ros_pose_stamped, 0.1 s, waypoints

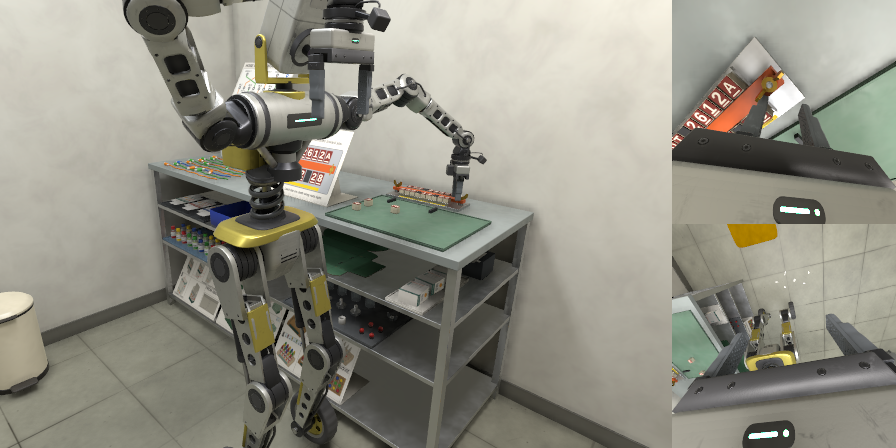R 365 -173 1267, 0 0 -100, 0 -100 0, 110. L 206 706 906, 1 0 -100, 61 -80 1, 43. Base. Camera 839 -753 1326, -60 73 -34, 76 64 2
right_pose: {position: {x: 0.3647, y: -0.1728, z: 1.2674}, orientation: {x: -1.000, y: 0.000, z: 0.000, w: 0.000}}
right_gripper: {position: 0.1100}
left_pose: {position: {x: 0.2058, y: 0.7064, z: 0.9057}, orientation: {x: 0.948, y: 0.319, z: 0.002, w: 0.003}}
left_gripper: {position: 0.0434}
base: {forward: 0.0000, left: 0.0000, turn_left: 0.000}

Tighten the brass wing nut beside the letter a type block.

right_pose: {position: {x: 0.3646, y: -0.1724, z: 1.2670}, orientation: {x: -1.000, y: 0.000, z: 0.000, w: 0.000}}
left_pose: {position: {x: 0.2216, y: 0.7390, z: 0.9043}, orientation: {x: 0.948, y: 0.320, z: 0.001, w: 0.002}}
left_gripper: {position: 0.0438}
base: {forward: -0.0002, left: 0.0001, turn_left: 0.000}
